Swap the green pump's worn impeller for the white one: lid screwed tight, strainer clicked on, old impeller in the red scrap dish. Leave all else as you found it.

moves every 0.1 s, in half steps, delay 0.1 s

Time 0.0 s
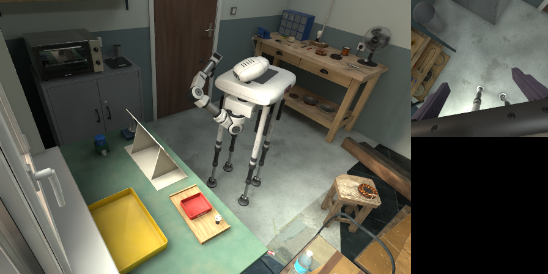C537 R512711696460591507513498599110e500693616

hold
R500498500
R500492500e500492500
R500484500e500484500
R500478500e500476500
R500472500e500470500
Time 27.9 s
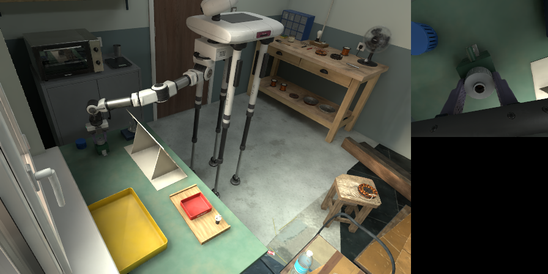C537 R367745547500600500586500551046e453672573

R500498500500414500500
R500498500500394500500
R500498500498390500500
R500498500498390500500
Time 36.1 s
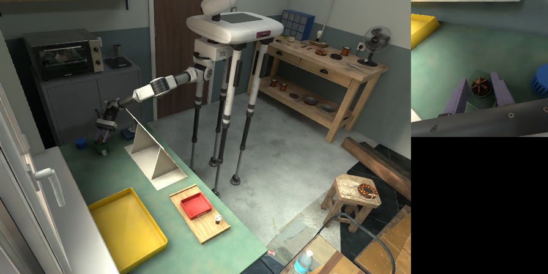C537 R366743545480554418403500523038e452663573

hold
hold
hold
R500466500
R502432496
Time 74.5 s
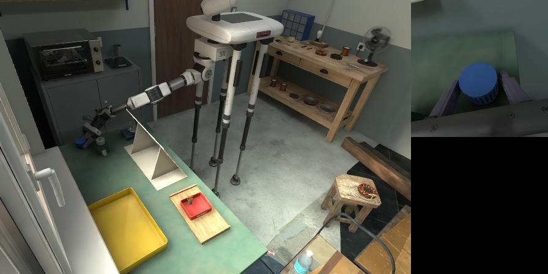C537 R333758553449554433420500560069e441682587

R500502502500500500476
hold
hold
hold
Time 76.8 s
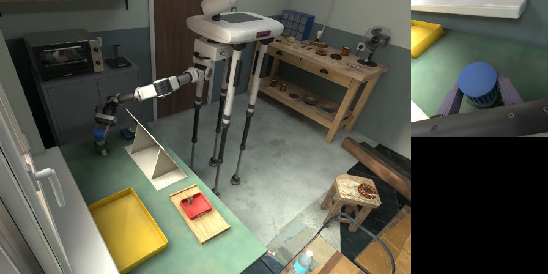C537 R367734545480553418403500523056e456662570

hold
R500516500
R498532500
R498538500
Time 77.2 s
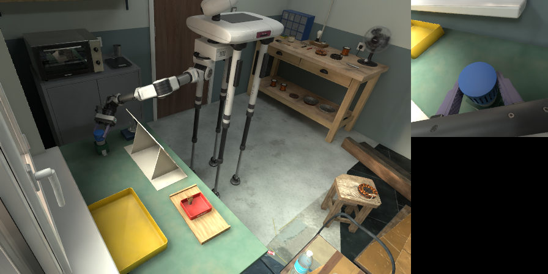C537 R367736545480554418403500523056e455665570

R498532500
R500526500
R500518500e493504505
R500516500
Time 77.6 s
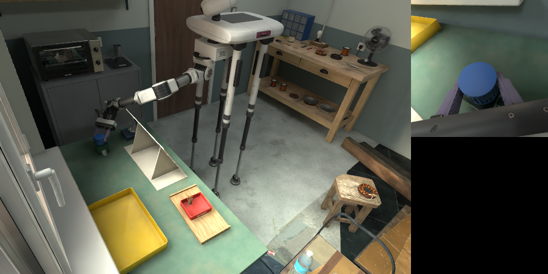C537 R366742545480553418403500523056e454667571

R500520500
R500526500
R500530500
R500530500
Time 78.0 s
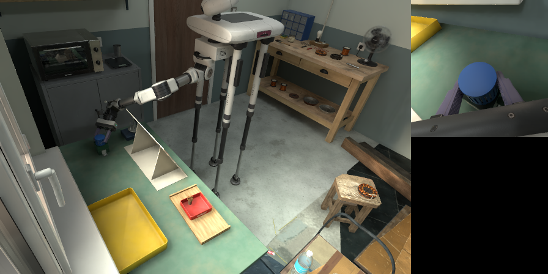C537 R367743545480552417403500523056e454668572

hold
R500520500
R500512500
R500504500
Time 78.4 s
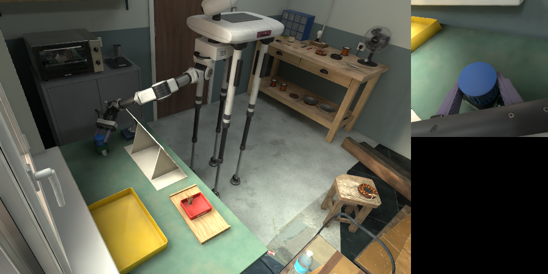C537 R367743545480552417403500523056e454668572

R500500500
R500498500
hold
R500498500504500498500
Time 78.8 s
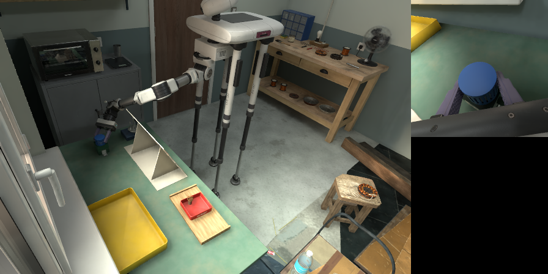C537 R367743545480552417403499523055e454667571

hold
R500498500502500498514
hold
hold
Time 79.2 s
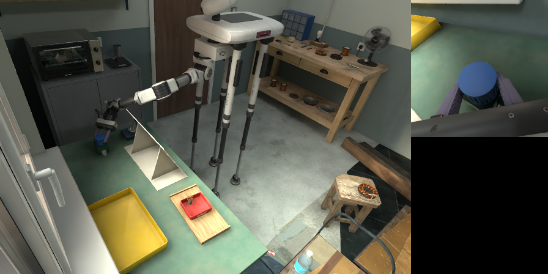C537 R367743545480553418403499523056e454667571

hold
hold
hold
R500496500
R500468500
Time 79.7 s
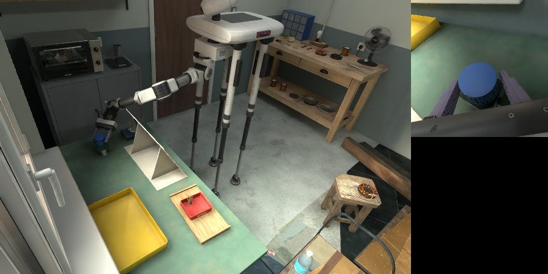C537 R367742545480554418403500523070e454667571

R500438502500500500510
R503416512
R507412531500498500520
R513426559
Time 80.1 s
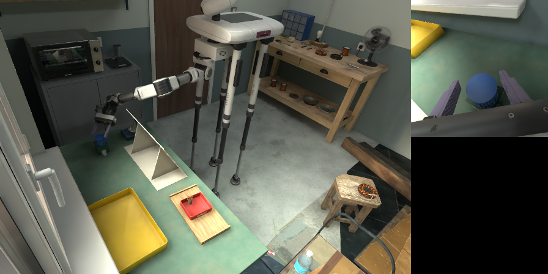C537 R367728547480554418403500523070e457657569

R519448582
R519464576
R513470555e491476511
R507484529
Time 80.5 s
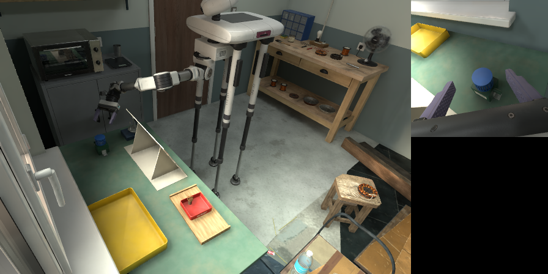C537 R371717562480554418403500523090e456651571

R501494510
hold
hold
R500502500
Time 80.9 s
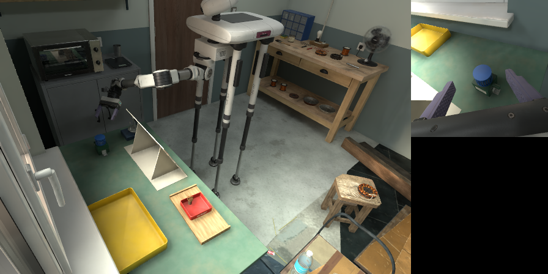C537 R371716564481554418403500523090e455650571

hold
hold
hold
hold
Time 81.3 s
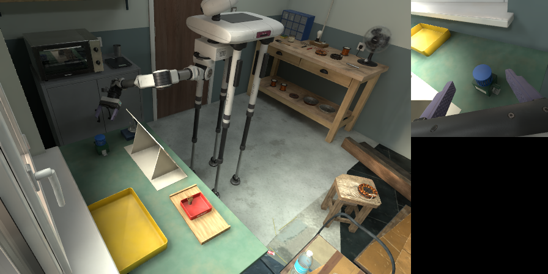C537 R371716564481554418403500523090e455650571

hold
hold
hold
hold
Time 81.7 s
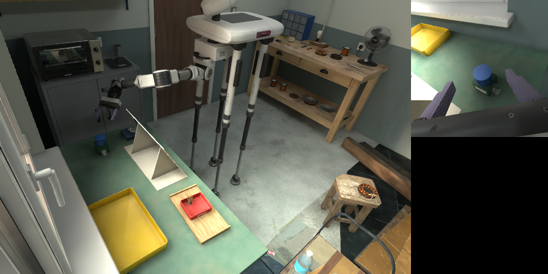C537 R371716564481554418403500523090e455650571

done
